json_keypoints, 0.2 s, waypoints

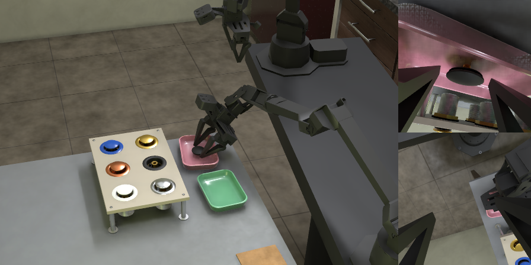R 316 -155 256, 0 -1 -100, -2 100 -1, 66. L 430 -38 28, 67 11 -73, -15 99 1, 54. Camera 671 1409 1131, -13 -80 -58, -99 15 1
{"right": {"points": [315.5, -153.0, 376.4, 317.0, -197.7, 257.1, 315.0, -111.8, 255.8]}, "left": {"points": [349.4, -51.4, 115.8, 424.2, -1.7, 28.0, 435.5, -74.9, 27.4]}}

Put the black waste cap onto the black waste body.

{"right": {"points": [315.5, -153.0, 376.5, 317.1, -197.7, 257.1, 315.1, -111.7, 255.9]}, "left": {"points": [349.4, -51.3, 115.7, 426.2, -14.7, 27.9, 433.3, -61.1, 27.3]}}
